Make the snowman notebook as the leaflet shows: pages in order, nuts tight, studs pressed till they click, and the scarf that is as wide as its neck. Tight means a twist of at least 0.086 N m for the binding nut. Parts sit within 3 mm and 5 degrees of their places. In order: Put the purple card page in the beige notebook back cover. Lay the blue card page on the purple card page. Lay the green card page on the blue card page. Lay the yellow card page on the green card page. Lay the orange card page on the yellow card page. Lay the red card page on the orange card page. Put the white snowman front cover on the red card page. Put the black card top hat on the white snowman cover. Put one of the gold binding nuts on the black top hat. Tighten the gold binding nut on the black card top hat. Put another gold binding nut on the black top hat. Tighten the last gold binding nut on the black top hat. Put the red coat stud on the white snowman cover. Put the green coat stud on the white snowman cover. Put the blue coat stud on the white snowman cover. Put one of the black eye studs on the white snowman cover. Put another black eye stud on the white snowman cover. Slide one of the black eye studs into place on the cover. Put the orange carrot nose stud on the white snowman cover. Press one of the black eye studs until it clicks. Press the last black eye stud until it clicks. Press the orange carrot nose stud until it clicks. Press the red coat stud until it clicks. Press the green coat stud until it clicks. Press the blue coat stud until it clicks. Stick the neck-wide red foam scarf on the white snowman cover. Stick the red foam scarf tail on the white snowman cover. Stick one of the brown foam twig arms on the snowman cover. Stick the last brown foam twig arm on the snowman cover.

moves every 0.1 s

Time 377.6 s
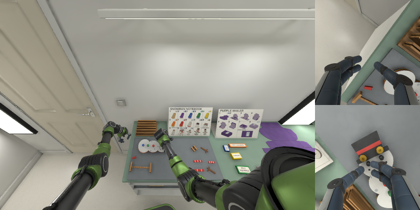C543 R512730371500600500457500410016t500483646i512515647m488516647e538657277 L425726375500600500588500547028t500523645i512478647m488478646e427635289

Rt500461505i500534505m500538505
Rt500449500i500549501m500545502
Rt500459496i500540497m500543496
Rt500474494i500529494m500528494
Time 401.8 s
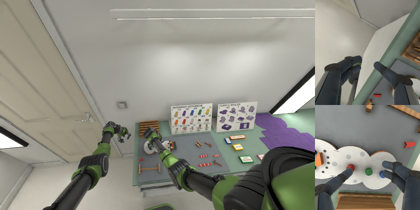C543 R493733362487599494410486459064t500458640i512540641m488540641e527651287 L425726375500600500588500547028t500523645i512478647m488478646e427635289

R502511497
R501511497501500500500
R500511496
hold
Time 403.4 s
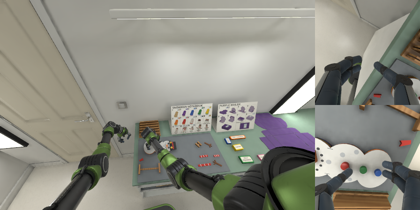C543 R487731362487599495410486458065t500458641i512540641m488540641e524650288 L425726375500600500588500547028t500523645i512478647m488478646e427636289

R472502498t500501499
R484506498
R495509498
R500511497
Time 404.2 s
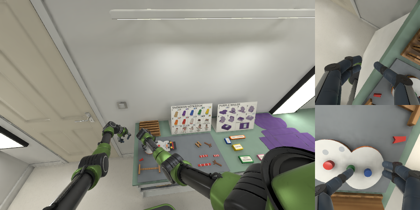C543 R480735363488599496410488458063t500460639i512540641m488540641e519646292 L425726376500600500588500547028t500523645i512478647m488478646e427635290

R502509497t500498502
R504508497
Rt500497502
R502506497
R501501498t500496503
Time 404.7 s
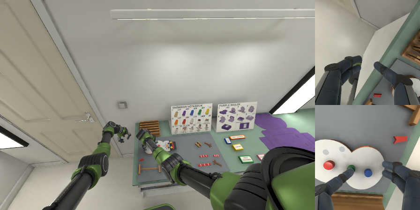C543 R481735363489599496410489458062t500461639i512540641m488540641e518646292 L425726376500600500588500547028t500523645i512478647m488478646e427635290

R500495499t500495503
R500491499
R499489499
R490490499
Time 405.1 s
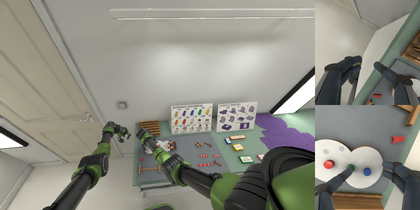C543 R480733362488599495410487458066t500457642i512540641m488540641e519647290 L425726375500600500588500547028t500523645i512478647m488478646e428635289

R479493498t500501499
R471496497t500502498
R468498497
R476502497
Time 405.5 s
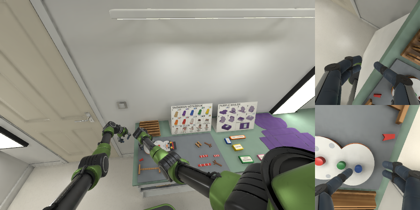C543 R473731362487599495410486458065t500458640i512540641m488540641e514643293 L425726375500600500588500547028t500523645i512478647m488478646e427636289

R486506498
R496509497
R500510498
R503510497
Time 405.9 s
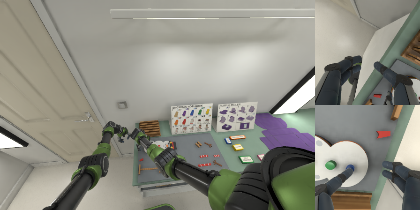C543 R469734361488599494410486458064t500459640i512540641m488540641e511639296 L425726375500600500588500547028t500523645i512478647m488478646e428635289

R503510496
R502511496
R501510496
Rt500498502
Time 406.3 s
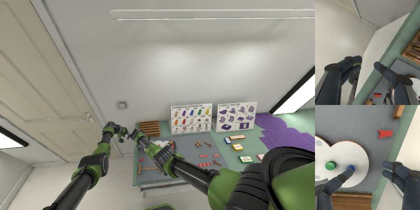C543 R469735362489599496410488458063t500460639i512540641m488540641e509637298 L425726376500600500588500547028t500523645i512478647m488478646e427635290

hold
hold
Rt500498503
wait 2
R503509497
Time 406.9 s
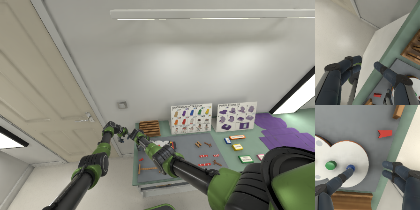C543 R469735362490599496410489458063t500460640i512540641m488540641e508637299 L425726376500600500588500547028t500523645i512478647m488478646e427635290

R505509497t500498503
R504508497t500497503
hold
hold
Rt500495502
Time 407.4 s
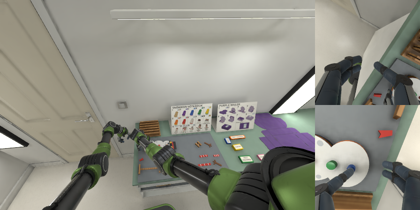C543 R469734362490599496410489458062t500461641i512540641m488540641e509637298 L425726376500600500588500547028t500523645i512478647m488478646e427635291

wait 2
R501502498t500494502
R500496499
R501492499t500494501
R502489499
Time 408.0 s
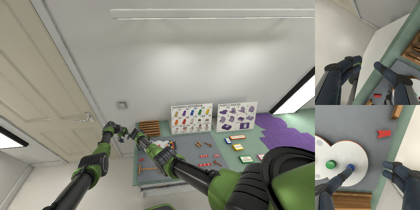C543 R469733361489599495410488458067t500456642i512540641m488540641e510638296 L425726375500600500588500547028t500523645i512478647m488478646e428635289

R506489498499504502500t500499499
R511490497500511501500t500506495i500495494m500496494
R524493495500524500500t500515488i500488490m500488489
R535496493500538499500t500514489i500488491m500488490
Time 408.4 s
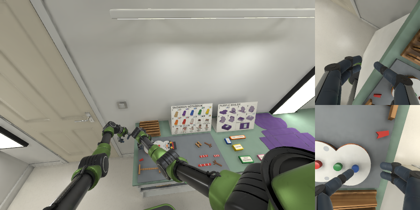C543 R473730361487599497405486472050t500465635i512532634m488532634e513642294 L425726375500600500588500547028t500523645i512478647m488478646e428636289

R547499492500551499500t500511493i500490495m500490495
R554501492500559499500t500509497i500492498m500491498
R558502491501562500500m500495499
R559502491502564501500t500506500i500495500m500495500
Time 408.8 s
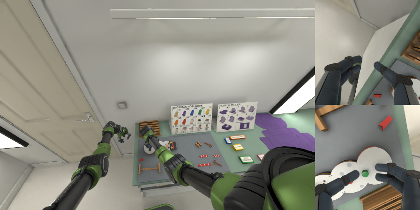C543 R489731359487599506406486532030t500476630i512523631m488523630e522647291 L425726375500600500588500547028t500523645i512478647m488478646e428635289

R559501490504564503500t500502499i500499500m500499500
R558501489506564506500t500505498i500496499m500496499
R558500489506564507500t500502499i500499499m500499499
R558500489504564507500t500505498i500496499m500497499
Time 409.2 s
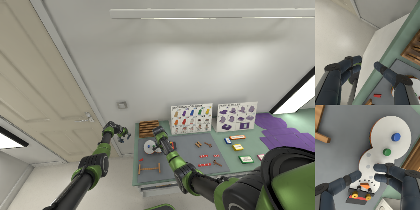C543 R507731357490598520449478583024t500480628i512520630m488520630e534654283 L425726375500600500588500547028t500523645i512478647m488478646e427635289

R558499491501564507500t500500501i500499500m500499500
R558500491497564506500t500499501i500500501m500500501
R558500492494564505500
R558499492491564505500
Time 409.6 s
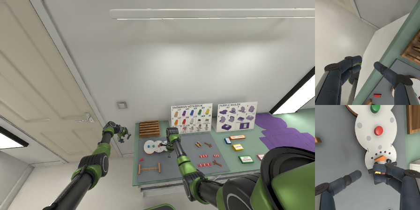C543 R525731355498598521515479597023t500479629i512519631m488520631e544658276 L425726375500600500588500547028t500523645i512478647m488478646e427635289

R557499493489564504500
R557499492488564503500
R557499492489564503500
R557499492490564503500
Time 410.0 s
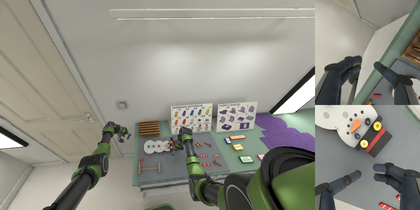C543 R543731352504600508574491566024t500479629i512520631m488520631e550659274 L425726375500600500588500547028t500523645i512478647m488478646e427635289

R558499492494565503500
R558499492496565502500
R558500491498565502500
R558499492500565502500
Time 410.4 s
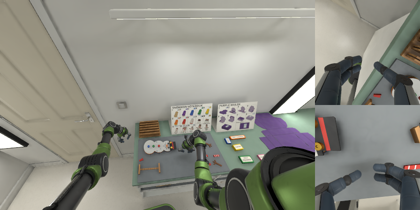C543 R561731350504600500600496503024t500479629i512520631m488520631e554660269 L425726375500600500588500547028t500523645i512478647m488478646e427635289

R558500491501565502500
R558499491501565501500
R558501491501565501500
R558503492501565500500
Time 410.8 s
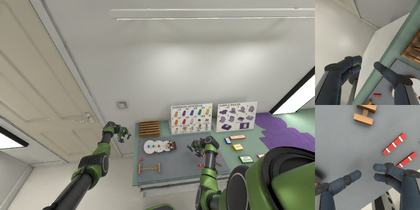C543 R579732348501600498578498438024t500479629i512520631m488520631e555661261 L425726375500600500588500547028t500523645i512478647m488478646e427635289

R556509492502563500500
R553513492502560500500
R543515493502549499500
R532514495501536499500
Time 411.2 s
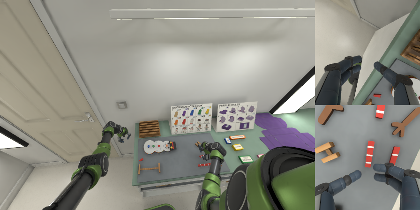C543 R595735346499600500528500404024t500479629i512520631m488520631e555662257 L425726375500600500588500547028t500523645i512478647m488478646e427635290

R519510497501521498500
hold
hold
hold
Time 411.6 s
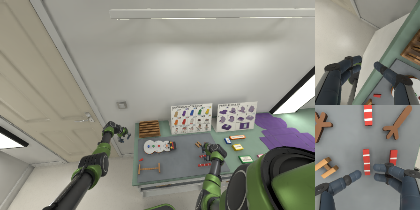C543 R598738346500600500515500401024t500479629i512520631m488520631e555662257 L425726375500600500588500547028t500523645i512478647m488478646e427635289

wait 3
R499499499
hold
hold
R498504499500501501500
R497509499500502501500
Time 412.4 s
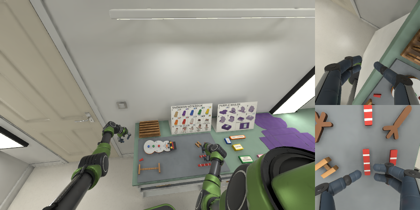C543 R598738346500600500515500401024t500479629i512520631m488520631e555662257 L425726375500600500588500547028t500523645i512478647m488478646e427635289

R497516500500503501500
R497519500
R498517500500502500500
R499513499
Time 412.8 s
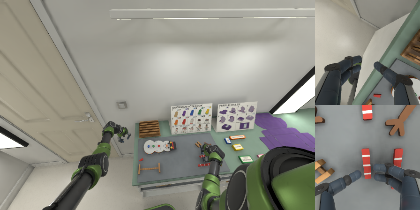C543 R597743346499600500512500401024t500479629i512520631m488520631e555662258 L425726375500600500588500547028t500523645i512478647m488478646e427635289

R499507499
hold
hold
Rt500504500i500496500m500496500
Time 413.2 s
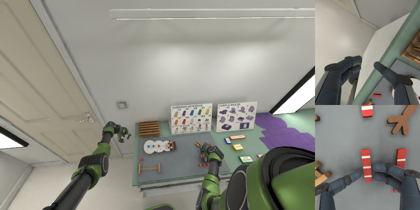C543 R597745346500600500512500401024t500479629i512520631m488520631e556662258 L425726375500600500588500547028t500523645i512478647m488478646e427635289

Rt500505500i500495500m500495500
Ri500495500m500495500
Rt500505500i500495500m500495500
Rt500505500i500495500m500495500
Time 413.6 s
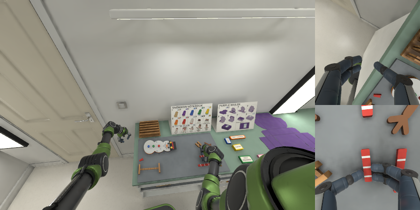C543 R597745346500600500512500401013t500484629i512514631m488515631e556662258 L425726375500600500588500547028t500523645i512478647m488478646e427635289

Ri500495500m500495500
Rt500500501i500499500m500499500
Rt500501499i500499499m500499499
Rt500502498i500498498m500498498
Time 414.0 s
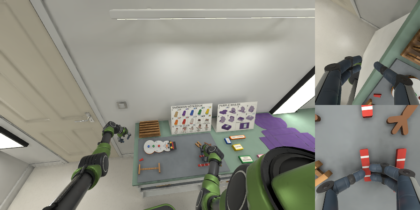C543 R597745346500600500512500401008t500487629i512512631m488512631e556662258 L425726375500600500588500547028t500523645i512478647m488478646e427635290

Rt500504498i500497498m500497498
R500500499t500504498i500496498
Rm500496498
Rt500504498
Rt500505498i500495498m500495498
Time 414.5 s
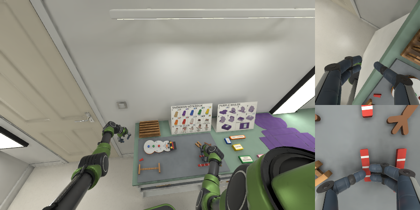C543 R597745346500600500512500401006t500488628i512511630m488512630e556662258 L425726375500600500588500547028t500523645i512478647m488478646e427635290

hold
hold
R500497499
R499493499500498500500
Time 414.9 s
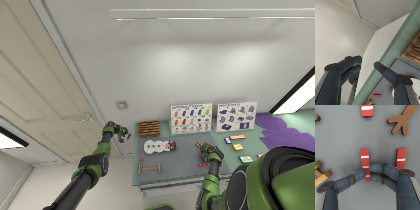C543 R597745346500600500512500401006t500488628i512511630m488511630e556662258 L425726375500600500588500547028t500523645i512478647m488478646e427635290

R494482501500491500500
R488472503501481500500
R477466506501465500500
R468466508501451500500
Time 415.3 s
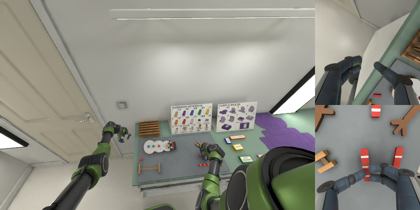C543 R594738347500600500528500404006t500488629i512511630m488511630e555662257 L425726375500600500588500547028t500523645i512478647m488478646e427635289

R461474510500440500500
R458482511500434500500
R457491512500431501500
R456496512500430501500
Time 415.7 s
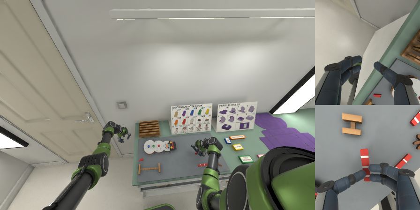C543 R582732350501600500581499441005t500488629i512511630m488511630e557661263 L425726375500600500588500547028t500523645i512478647m488478646e427635290

R455497512500430501500
R455498512501430501500
R455498511503431499500t500506496
R455498510506432498500
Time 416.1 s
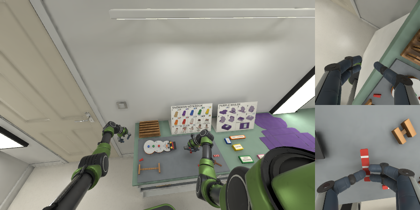C543 R568732354501600502599498512005t500488629i512511630m488511630e558658274 L425726375500600500588500547028t500523645i512478647m488478646e427635289

R456499509510433496500
R456499509513433494500
R456499509514433492500
R456499509513433491500
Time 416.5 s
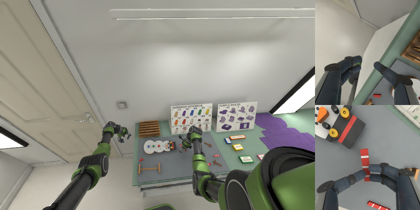C543 R555731358502599516566487574005t500488629i512511630m488511630e554658277 L425726375500600500588500547028t500523645i512478647m488478646e427635289

R456499510509433490500
R456499511505433489500
R456498512501433488500
R456499512497432488500
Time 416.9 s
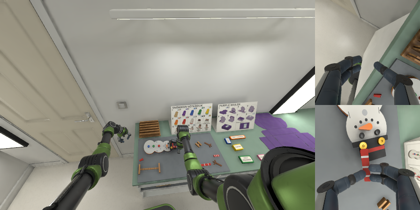C543 R541732362498597524500476597005t500488628i512511630m488511630e548657280 L425726375500600500588500547028t500523645i512478647m488478646e427635289

R456498512494432488500
R456498512490433489500
R457499511488434490500
R457500512486434491500
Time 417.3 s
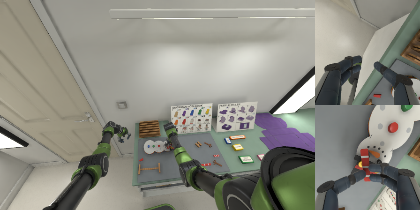C543 R528731366496599514433488573005t500488628i512511630m488511630e539652289 L425726375500600500588500547028t500523645i512478647m488478646e427635289

R458504511488435492500
R460507510491437494500
R468509507495448496500
R476508505498461498500
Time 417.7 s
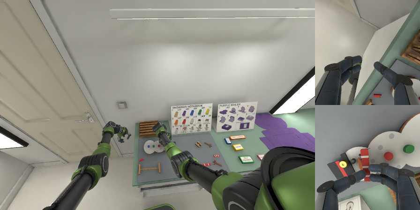C543 R515734369499600500401499515005t500488628i512511630m488511630e530647296 L425726375500600500588500547028t500523645i512478647m488478646e428635289

R486505502500477500500
hold
hold
hold
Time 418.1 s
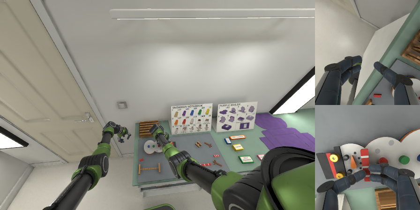C543 R512735370500600500400500496005t500488628i512511630m488511630e528647296 L425726375500600500588500547028t500523645i512478647m488478646e427636289

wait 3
R501499499
hold
R502499499
R501499499500499500500
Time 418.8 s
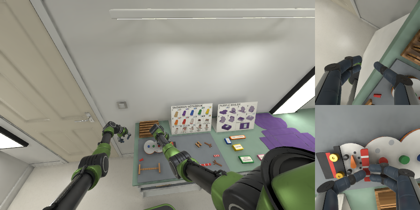C543 R512735370499600500400499495005t500488628i512511630m488511630e528647295 L425726375500600500588500547028t500523645i512478647m488478646e427635289

hold
hold
hold
R501500499
R501501499500501500500
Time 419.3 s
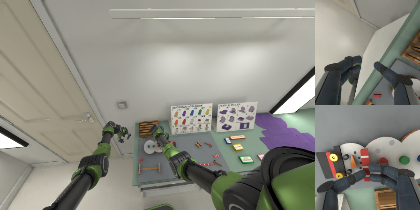C543 R512735370499600500400499494005t500488628i512511630m488511630e528647295 L425726375500600500588500547028t500523645i512478647m488478646e427635289

R501503499500501499500
R500505499
R500507499500501499500
R500508499
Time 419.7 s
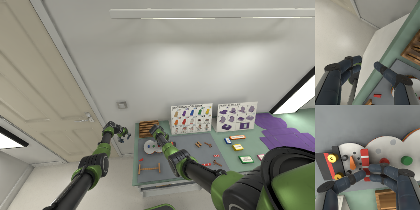C543 R512737370500600500400500496005t500488628i512511630m488511630e527646297 L425726375500600500588500547028t500523645i512478647m488478646e427635289

R501507499
R501505499
hold
hold
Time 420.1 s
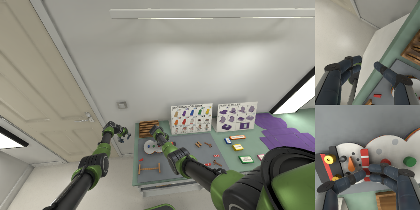C543 R512739370501600500400501496005t500488628i512511630m488511630e527644299 L425726375500600500588500547028t500523645i512478647m488478646e427635289

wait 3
R501500497
R501501497
R501502497
R500503498
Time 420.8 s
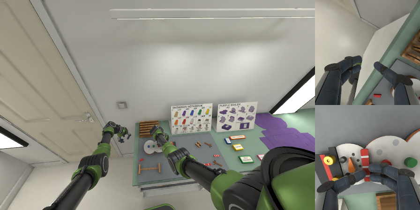C543 R512740370500600500400500496005t500488628i512511630m488511630e527644299 L425726375500600500588500547028t500523645i512478647m488478646e427635289

R501504498
hold
Rt500505497i500497499m500498499
Rt500502499i500499500m500499500
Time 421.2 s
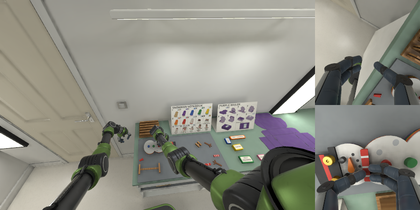C543 R512740371500600500400500496005t500488629i512511630m488511630e526644300 L425726375500600500588500547028t500523645i512478647m488478646e427635290

Rt500499500i500501500m500501500
R501503497t500498500i500503500m500502500
Rt500496500i500504500m500504500
hold
Rt500497500i500505502
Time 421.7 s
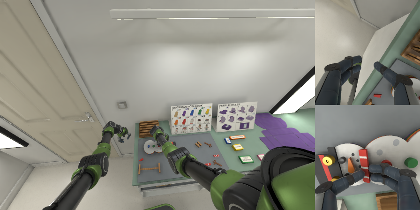C543 R512740370500600500400500496010t500485628i512511628m488514630e526644300 L425726375500600500588500547028t500523645i512478647m488478646e427635289

Ri500505503
Ri500506503
Ri500506504
Ri500507504
Ri500507504
Ri500508504
Ri500508504
Ri500508504
Ri500508504
Ri500508504
R500500498501500499500i500508504
